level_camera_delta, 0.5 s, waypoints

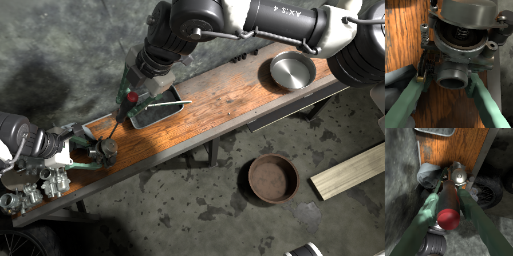R -184 565 287, -54 83 -15, 62 27 -74, 26. L -344 778 217, 34 94 7, 21 0 -98, 42. Camera 805, -5 93 37, 100 5 0

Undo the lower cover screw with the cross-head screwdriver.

R499503497568396519475 L501504500500500500491
